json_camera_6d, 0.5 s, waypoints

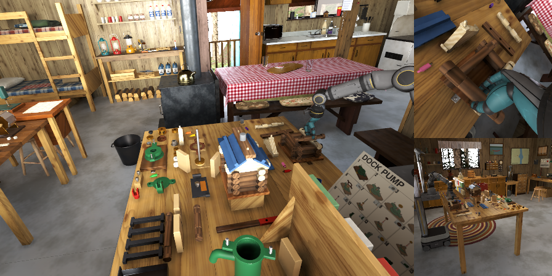R 538 -4 1183, 12 99 -1, -7 2 100, 22, tips 13 20 105, 18 55 106, 4 56 105. Base. Camera 1545, -6 -87 -49
{"arm": {"position": [0.538, -0.004, 1.183], "rotation": [-0.991, 0.116, -0.072, -0.071, 0.015, 0.997], "gripper": 0.022, "thumb": [0.013, 0.020, 0.105], "index": [0.018, 0.055, 0.106], "middle": [0.004, 0.056, 0.105]}, "base": [0.000, 0.000, 0.000]}

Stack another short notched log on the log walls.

{"arm": {"position": [0.540, 0.014, 1.196], "rotation": [-0.992, 0.106, -0.068, -0.065, 0.023, 0.998], "gripper": 0.008, "thumb": [0.014, 0.035, 0.101], "index": [0.018, 0.044, 0.102], "middle": [0.003, 0.052, 0.104]}, "base": [0.000, 0.000, 0.000]}
